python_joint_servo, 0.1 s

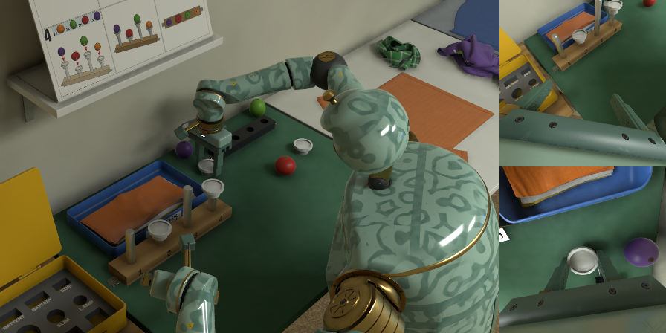R joints 117 61 -115 89 -110 90 -62, 553 -404 22, -1 0 -100, 88 -47 -1, 50. L joints 59 55 -38 136 99 -80 6, 469 122 133, 34 -65 -68, -94 -22 -26, 110. Torso joints 187. Base. Camera 172 1055 1172, 15 -78 -60, -97 -24 7
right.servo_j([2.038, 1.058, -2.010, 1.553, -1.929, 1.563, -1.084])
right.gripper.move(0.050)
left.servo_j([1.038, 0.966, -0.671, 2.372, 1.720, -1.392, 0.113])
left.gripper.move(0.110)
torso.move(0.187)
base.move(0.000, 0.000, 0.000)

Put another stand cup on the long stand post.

right.servo_j([2.057, 1.060, -2.009, 1.555, -1.930, 1.585, -1.094])
right.gripper.move(0.040)
